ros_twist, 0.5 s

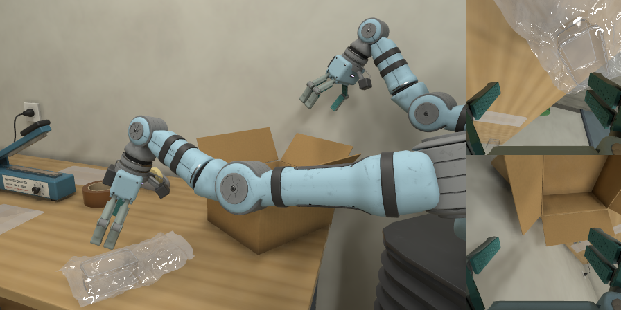R 567 17 310, 44 29 -85, -25 95 19, 120. L 490 604 90, 13 39 -91, -95 30 -1, 120. Camera -225 635 449, 88 -39 -28, -40 -91 1

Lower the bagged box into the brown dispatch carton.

right_twist: {linear: {x: 0.000, y: 0.000, z: 0.000}, angular: {x: 0.00, y: 0.00, z: 0.00}}
right_gripper: {position: 0.120}
left_twist: {linear: {x: -0.076, y: 0.004, z: -0.013}, angular: {x: -0.03, y: 0.02, z: 0.64}}
left_gripper: {position: 0.120}
